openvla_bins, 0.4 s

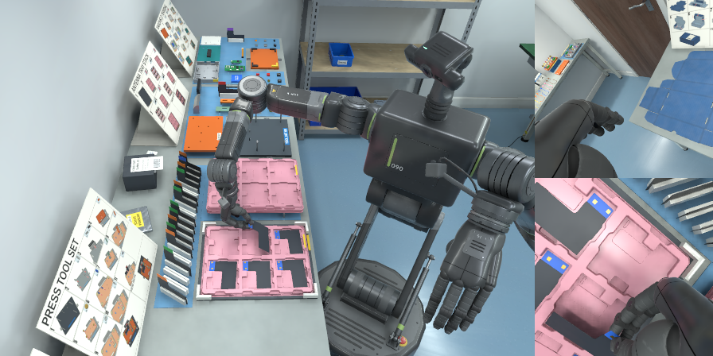R -60 144 1351, 73 49 48, -68 56 46, 0, tips 15 42 124, 24 53 125, 7 52 125, -10 43 56, -22 42 51. L 293 191 709, -4 74 67, 53 -56 64, 96, tips 15 12 123, 21 -106 124, 4 -106 125, -13 -107 122, -28 -104 102. Base. Camera 1095, 4 -74 -67

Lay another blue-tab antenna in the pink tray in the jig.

127 128 129 125 128 125 0 128 128 128 128 128 128 128 128 128 128 128 128 128 128 128 128 128 128 128 128 128 255 128 128 128 128 128 128 128 128 128 128 128 128 128 128 128 128 128 128
